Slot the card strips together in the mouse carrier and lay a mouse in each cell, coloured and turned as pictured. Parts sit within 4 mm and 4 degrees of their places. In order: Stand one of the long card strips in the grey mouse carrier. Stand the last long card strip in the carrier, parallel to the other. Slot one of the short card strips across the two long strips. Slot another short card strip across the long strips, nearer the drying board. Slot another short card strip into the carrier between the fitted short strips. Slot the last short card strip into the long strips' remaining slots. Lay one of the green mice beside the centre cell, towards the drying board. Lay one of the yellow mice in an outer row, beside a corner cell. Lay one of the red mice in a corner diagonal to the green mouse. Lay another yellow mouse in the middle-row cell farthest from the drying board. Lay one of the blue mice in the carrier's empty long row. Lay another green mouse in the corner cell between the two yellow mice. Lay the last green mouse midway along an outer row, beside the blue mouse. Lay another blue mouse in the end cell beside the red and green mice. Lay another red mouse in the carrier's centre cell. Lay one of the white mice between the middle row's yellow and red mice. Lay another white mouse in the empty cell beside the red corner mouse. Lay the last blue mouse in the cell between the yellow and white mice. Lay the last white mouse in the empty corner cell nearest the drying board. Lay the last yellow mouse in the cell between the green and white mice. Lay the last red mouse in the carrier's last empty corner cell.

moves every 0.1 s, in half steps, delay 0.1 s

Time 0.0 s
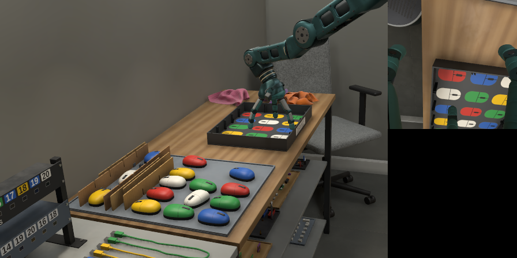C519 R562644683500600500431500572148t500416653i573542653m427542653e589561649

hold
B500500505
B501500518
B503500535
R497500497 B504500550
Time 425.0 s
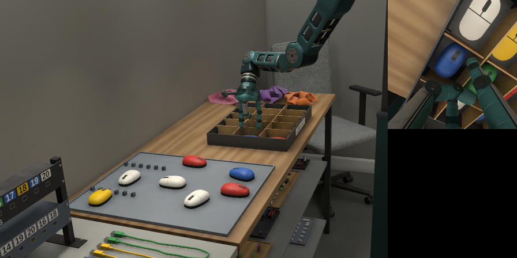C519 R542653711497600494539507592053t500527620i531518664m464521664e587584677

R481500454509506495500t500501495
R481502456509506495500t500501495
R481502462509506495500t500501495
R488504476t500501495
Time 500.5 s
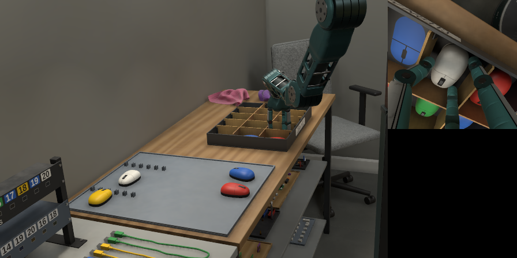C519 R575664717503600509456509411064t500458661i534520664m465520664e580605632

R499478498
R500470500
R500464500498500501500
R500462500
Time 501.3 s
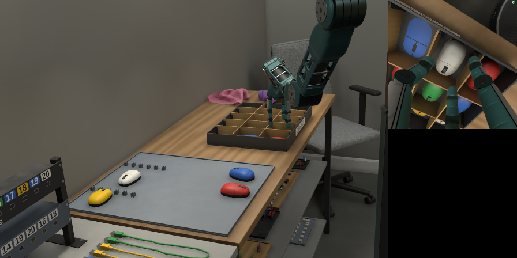C519 R575653716503600508456509411064t500458661i534520664m465520664e580604632

hold
R500494500
R500482500e500482500
R500466500e500464500
R500454500e500456500
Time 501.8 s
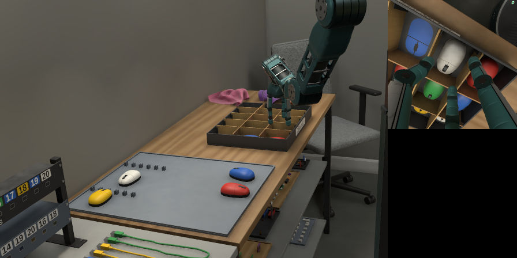C519 R575650716503600508456509411064t500458661i534520664m465520664e580603632

R500454500e500458500
R500460500e500460500
R500472500e499466498
Re499482498
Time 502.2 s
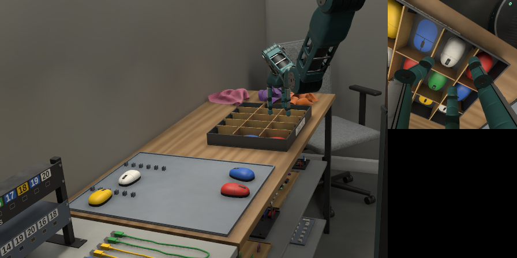C519 R575640716503600508456509411064t500458661i534520664m465520664e580592632

hold
hold
hold
hold
R489500480500504500500t500493497
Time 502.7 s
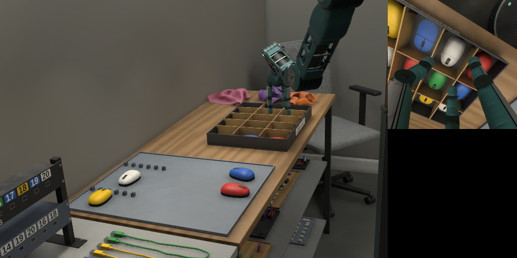C519 R575640716503600508456509411064t500458661i534520664m465520664e580591632

R476504459498506501500
R466508440496508501500t500493497
R460508427494510502500t500493496
R451508413495510504500t500496496
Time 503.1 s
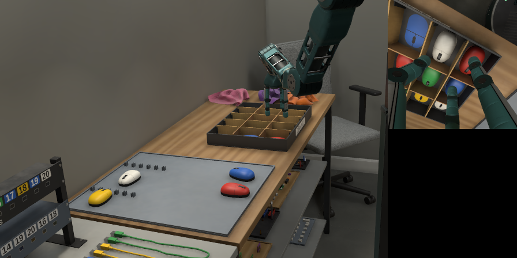C519 R570641709503600507453507412069t500451658i534520664m465520664e579595627

R446510404495512504500t500500496
R441512397493514504500t500504497
R439512389493514504500
R438514386493512504500
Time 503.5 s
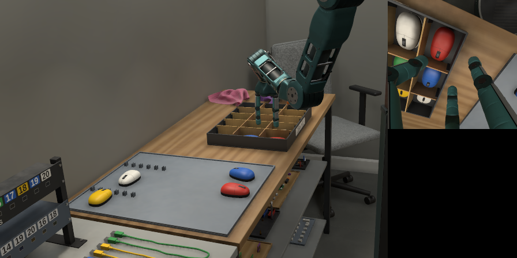C519 R559643688500600503445503417070t500450653i534520664m465520664e576601614

R435516384493512504500
R437516384493512504500
R438516386493510504500
R442518391493510504500
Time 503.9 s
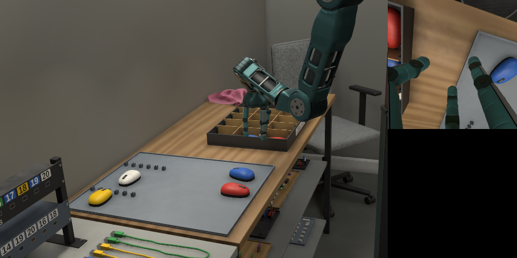C519 R545646663497600500437498422068t500452652i534520664m465520664e576605601

R446520398493508504500
R451522407493506504500
R455522418493506504500
R464524434494506502500
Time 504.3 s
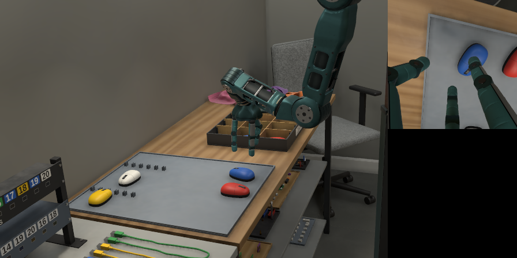C519 R533650641494600497433494426068t500452652i534520664m465520664e576607592

R476528451494504502500
R487530473496502501500
R495530491
R498518501
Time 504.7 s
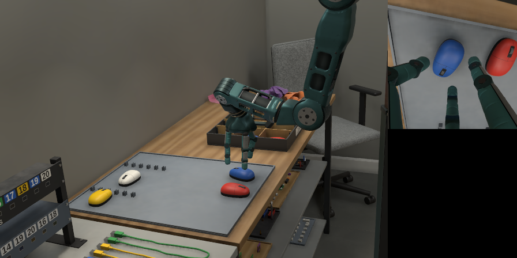C519 R527656629493600494430491429068t500452652i534520664m465520664e576607590

hold
R500500500
hold
R500502500
R500510500
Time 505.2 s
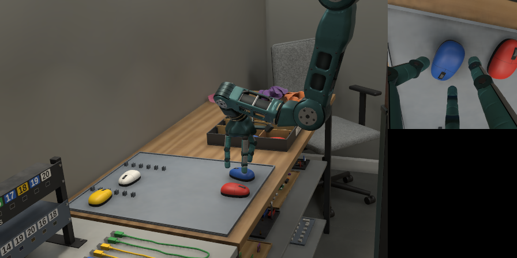C519 R527658629493600494430491429068t500452652i534520664m465520664e576607590

R500520500
R500526500
R500530500
R500526500
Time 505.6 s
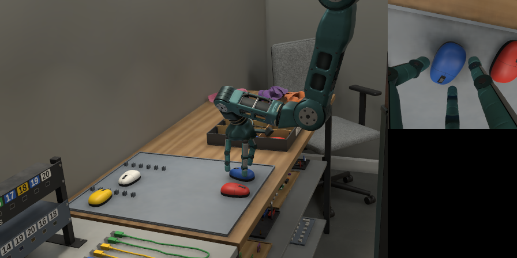C519 R527663629493600493430491429068t500452652i534520664m465520664e577607590

R502520499
R500510500
R500504500
R500500500
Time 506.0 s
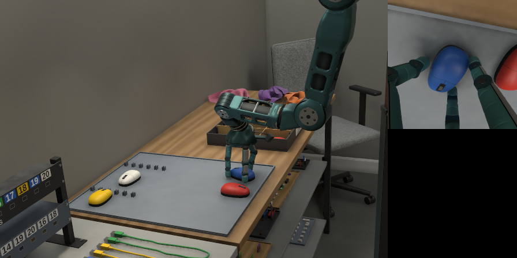C519 R527667629493600494430491429068t500452652i534520664m465520664e577607589

hold
Rt500511500
Rt500508504
Rt500507504
Rt500508503
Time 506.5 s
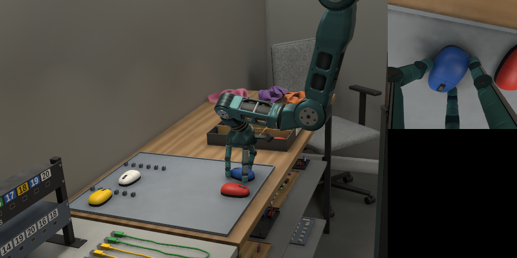C519 R527667629493600494430491429064t500458656i534520664m465520664e577607589

R500500500498500501500t500508503
Rt500509503
Rt500509502
Rt500514500m502499500
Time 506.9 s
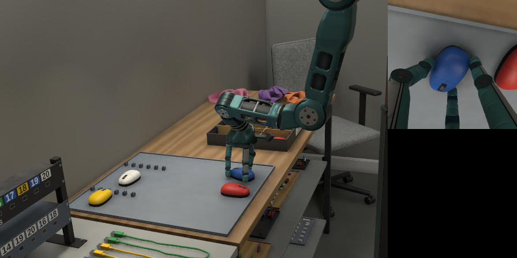C519 R527666630493600493430490429064t500460659i535520664m464521664e577607590

Ri499500500m503499500
Ri498499500m504498500
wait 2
R497498497t500510499
R497488497
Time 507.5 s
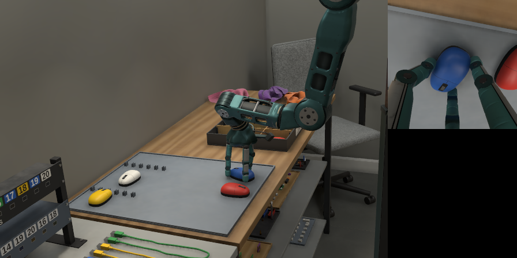C519 R527666630493600494430491429064t500462660i536521664m464521664e577607590

R497474499
R500462500
R500458500
R500462500
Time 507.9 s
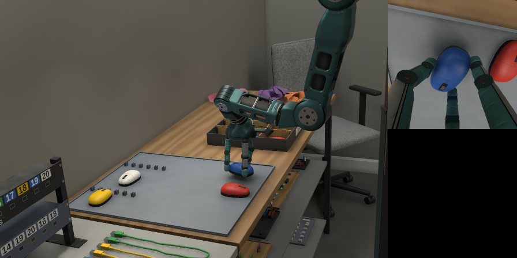C519 R527660629493599493430490429064t500462661i536521664m464521664e577607590

R500478500
hold
R500500500
hold
R501498504
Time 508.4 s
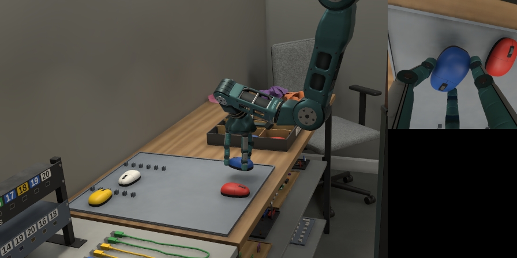C519 R527656629493599493430490429064t500462661i536521664m464521664e576607590

R507490515502500499500
R513480527
R520472542502500499500
R526464555503498497500
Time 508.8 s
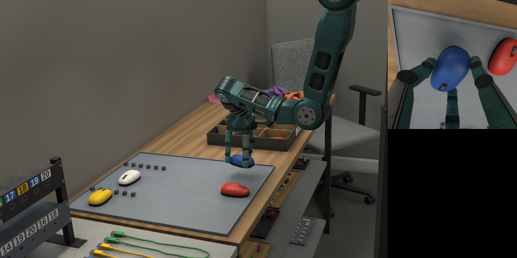C519 R528654632493600494430491429064t500462661i536521664m464521664e576607591

R532456565503498497500
R534450573503498497500
R538444580503498497500
R542440585503496497500
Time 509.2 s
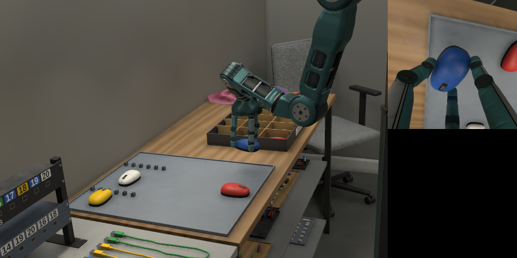C519 R536643648495600495431493428064t500462661i536521664m464521664e573605598

R546436590503496497500
R547434594506494498500
R548432598506494498500
R551430599505492496500
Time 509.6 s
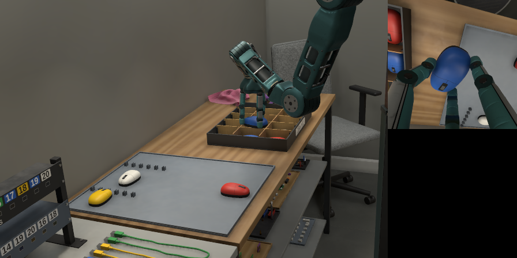C519 R545631666496600498434496425064t500462661i536521664m464521664e572602608

R551428599503492497500
R551426599503492497500
R553426599505490496500
R553426599505488496500
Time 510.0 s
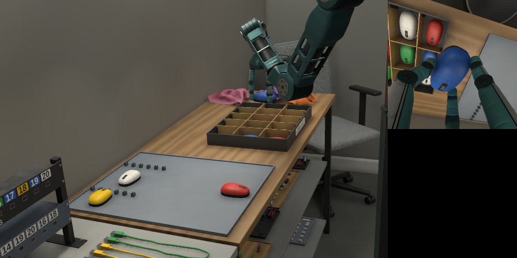C519 R556615688499600499438499422064t500462661i536521664m464521664e571594625

R552428597505488496500
R550430591505488496500
R549432585505488496500
R546434584506488498500
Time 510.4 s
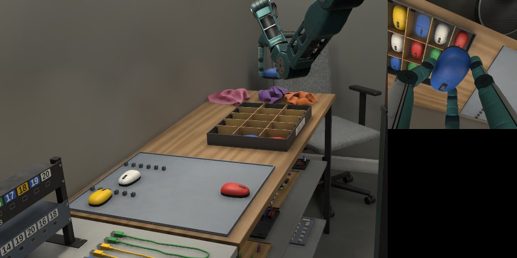C519 R569598711502600503446503416064t500462661i536521664m464521664e574577645

R544438576504488499500
R541444569504490499500
R534450560506490498500
R529456551506492498500
